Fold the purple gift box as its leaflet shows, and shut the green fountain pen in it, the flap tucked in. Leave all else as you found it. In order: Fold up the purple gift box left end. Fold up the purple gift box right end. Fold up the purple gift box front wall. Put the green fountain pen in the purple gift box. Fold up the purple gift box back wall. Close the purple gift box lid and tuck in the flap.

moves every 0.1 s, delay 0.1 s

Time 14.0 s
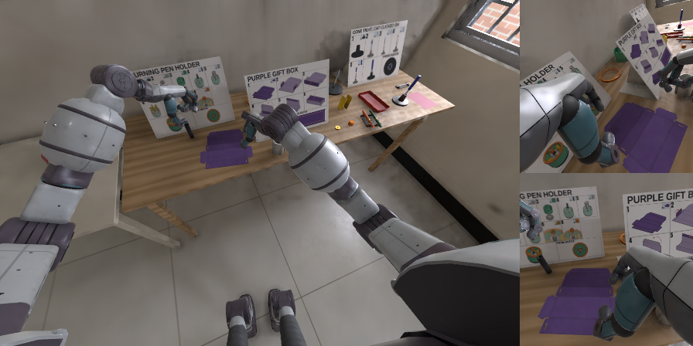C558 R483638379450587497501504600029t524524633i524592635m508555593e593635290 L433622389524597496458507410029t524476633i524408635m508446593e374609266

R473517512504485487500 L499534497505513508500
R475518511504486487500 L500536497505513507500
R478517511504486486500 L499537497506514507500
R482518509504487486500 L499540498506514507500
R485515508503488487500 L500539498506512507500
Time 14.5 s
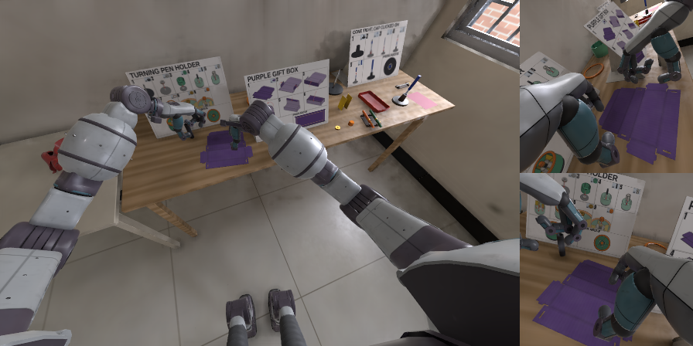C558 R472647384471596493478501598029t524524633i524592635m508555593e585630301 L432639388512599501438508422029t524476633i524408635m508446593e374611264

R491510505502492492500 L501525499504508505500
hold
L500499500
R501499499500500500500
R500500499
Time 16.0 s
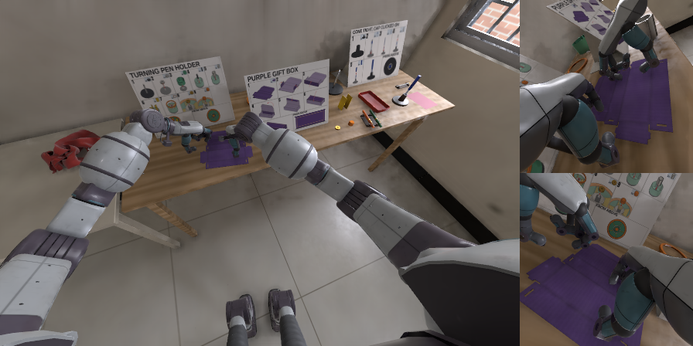C558 R471666387484599494466501594029t524524633i524592635m508555593e584630301 L432661386505600505429507430029t524476633i524408635m508446593e378618260

R501513500 L501521498
R500508500 L501514499
R500508500
hold
hold
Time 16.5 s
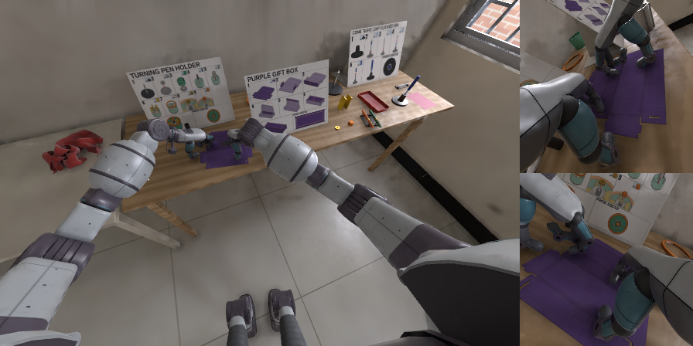C558 R471669387483598494466500594029t524524632i525592634m508555593e584631301 L432668386505600505429507430029t524476633i524408635m508446593e379620260

Rt500500501
Ri500501502
L499500502
hold
Rt499499502
Ri499501502
hold
L500501502
R500508500i499502502 L500504502
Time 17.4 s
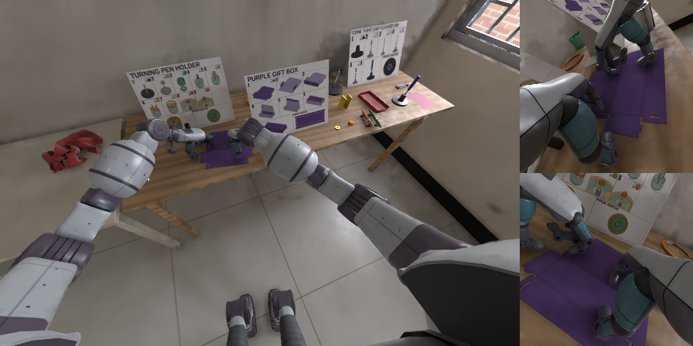C558 R472669388483598495467500594029t524524633i525592635m508555593e584631301 L432668386505600505429507430029t524476633i524408635m508446593e379620260

R500507500 L501507502
L504506502
L507502503
L507500502
L506498502
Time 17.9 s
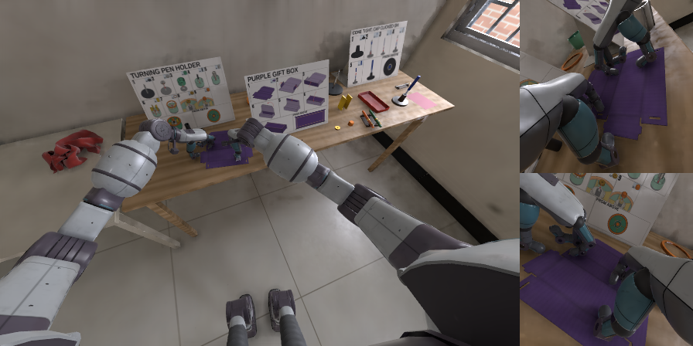C558 R472669388483598495467500594029t524524633i524592635m508555593e584631301 L434669387505600505429507430030t523478634i524408635m508446593e380620261

Ri499503502 L507493503
L508489503t503498499
L503491502
L496497500t504497498
L493506500t504497498
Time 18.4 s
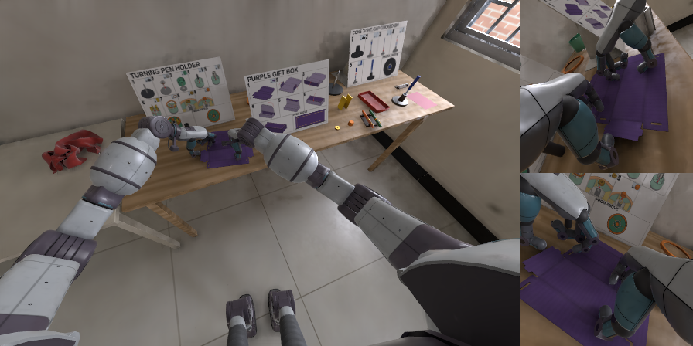C558 R472669388483598495467499594029t523524633i524592635m508555593e584631301 L434666387505600505429507430029t524476633i524408635m508446593e380619261

L493510500t502499499
Rt501498501 L495509500499500500500t499500501
Lt498501501
hold
hold
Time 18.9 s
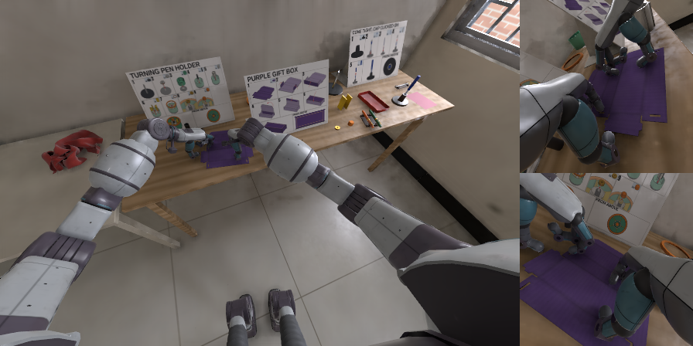C558 R472669388483598495466499594029t523524633i524592635m508555593e584631301 L432668387505600504429506430029t524476633i524408635m508446593e380619260

Rt502499501
Ri499504501 L500502501
L501504501
L503505501501500500500
Rt502498502i499503502 L506504502
L508501502
L507497502
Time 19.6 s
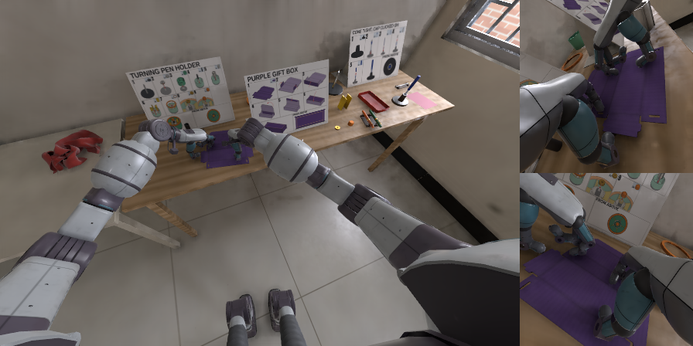C558 R472669388483598495466499594029t524524633i524593635m508555593e584631301 L433669387505600505429507430029t524476633i524408635m508446593e380620260

L505492502
L506488502
L509488502t502499499
L512490503
L514493503499499499500t503499499
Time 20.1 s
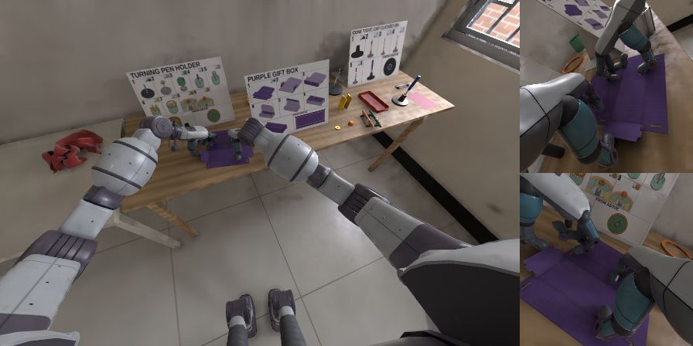C558 R472669388484598495466500594029t524524633i524592635m508555593e584631301 L437664387505600505429507430030t522477634i524408635m508446593e381619262

L515497504499492499500t503498499
Rt502497501 L514501505500485500500
L513503505500481500500t502499500
L511503505499480501500
Ri499504502 L510507504498480501500
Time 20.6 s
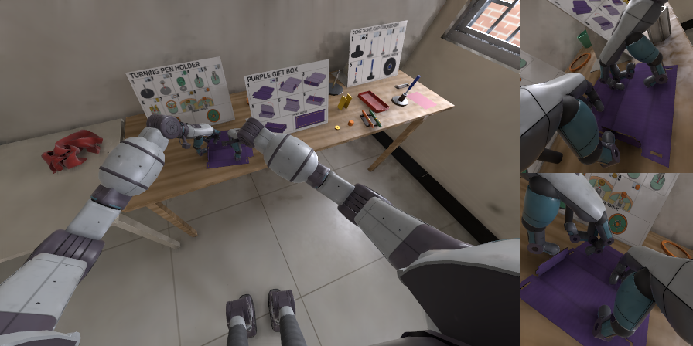C558 R472669388483598495466499594030t525523633i524592635m508555593e584631301 L443663389504600505444506417028t525475633i524408635m508446593e385623262

L509508504497482502500
Rt500498501 L507510504497487502500t500501501
L507511503497492502500t499501501
L505512502
Rt500499501 L503510501
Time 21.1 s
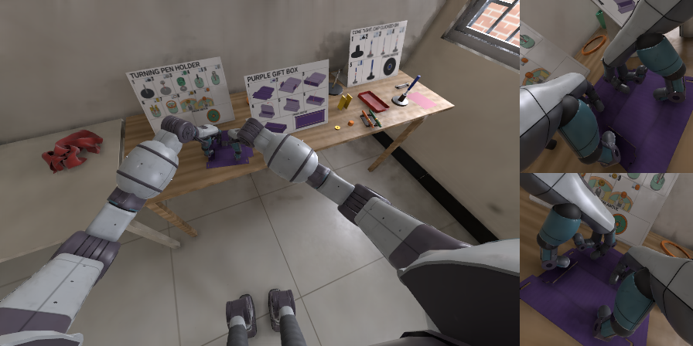C558 R472669388483598495467499594030t525523633i524592635m508555593e584631301 L447668390501600500465500406029t525476633i524408635m508446593e391627263

L501506501
L501505501t499501500
Rt499499501
hold
hold
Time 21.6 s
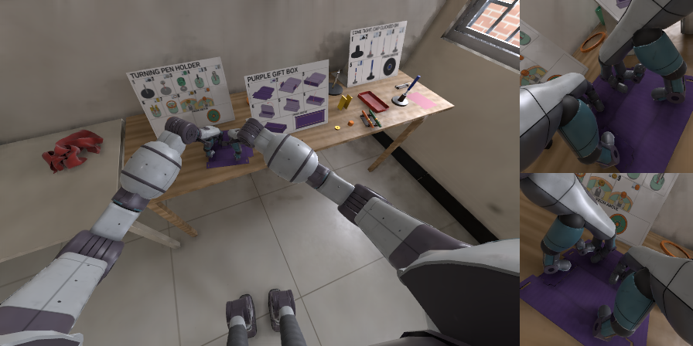C558 R472669388483598495467499594030t525524633i524593635m508555593e584631301 L447669390500600500465500406029t524476632i524408635m508446593e392628263

Lt500500502
hold
L499503501
L497497500501501500500
L494490500503502499500
L492486499504508498500t500501501
R499507499499500499500 L491487498504515498500
